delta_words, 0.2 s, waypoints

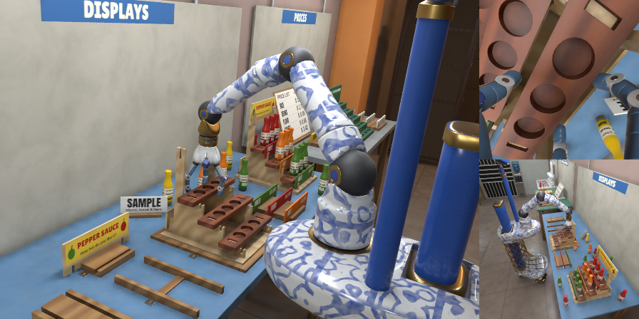R -67 561 1359, -1 100 0, -88 -1 47, 93, tips 0 -58 147, 45 27 147, -45 27 147. Base. Camera 715, 3 32 95, 100 -9 0

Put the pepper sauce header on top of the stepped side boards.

R close 1t500504500i502500500m499500500 B500500500
